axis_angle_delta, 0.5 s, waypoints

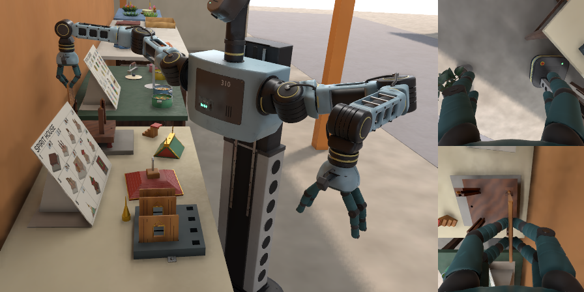R 202 -731 1015, 1 -1 -100, 78 -62 1, 0, tips 19 -8 130, 19 7 130, -19 7 131, -19 -8 130. L 303 504 1007, 0 0 -100, 0 -100 0, 112, tips 19 66 131, 19 -66 131, -19 -66 131, -19 66 131. Base. Camera 1068 800 1500, -71 -58 -40, -65 75 6

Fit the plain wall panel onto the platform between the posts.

right position: -0.2 0.1 -5.3; rotation: -0.41 -0.91 -0.01 1.4; thumb: -0.1 2.6 -1.6; index: 0.0 -4.1 -3.7; middle: 0.0 -4.1 -3.8; ring: 0.0 4.1 -3.6
left position: 0.0 0.0 0.0
base: 0.0 0.0 0.0
